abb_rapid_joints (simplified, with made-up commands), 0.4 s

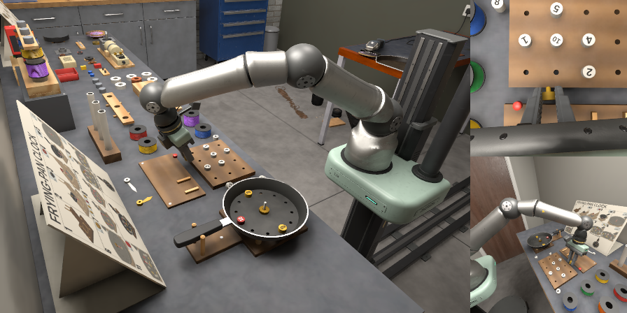R joints 4 56 -35 65 16 85 141, 570 -245 37, -38 -3 -92, -8 100 1, 18. Torso joints 451. Camera 915 482 600, -48 -67 -57, -84 54 6
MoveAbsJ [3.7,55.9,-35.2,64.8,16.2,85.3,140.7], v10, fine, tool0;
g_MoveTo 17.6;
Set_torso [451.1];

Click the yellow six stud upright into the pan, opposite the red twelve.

MoveAbsJ [8.7,36.8,-26.4,93.1,26.2,51.4,119.4], v300, fine, tool0;
g_MoveTo 8.8;
